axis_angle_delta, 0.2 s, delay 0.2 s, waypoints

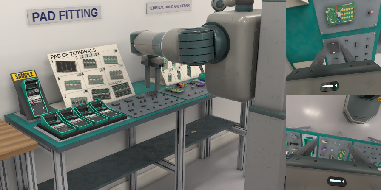R 438 -415 214, 0 0 -100, 0 100 0, 128. L 677 -184 42, 0 0 -100, -100 3 0, 61. Base. Camera -617 1140 572, 69 -66 -30, -70 -72 -1

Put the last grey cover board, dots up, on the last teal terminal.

right position: 0.0 0.1 0.0; rotation: -0.58 -0.78 0.23 0.1
left position: 0.0 0.0 -0.6; rotation: 0.12 0.96 0.26 0.4
base: 0.0 0.0 -0.1
